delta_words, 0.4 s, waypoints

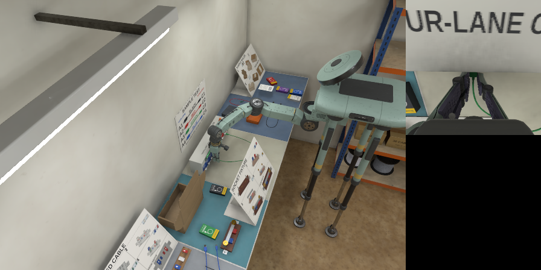R -21 1463 1258, 1 100 0, 40 0 92, 15. Base. Camera 1517, -6 70 71, 100 8 0

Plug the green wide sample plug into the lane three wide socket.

R left 16 away 8 tipleft 1 close 15 B500500500
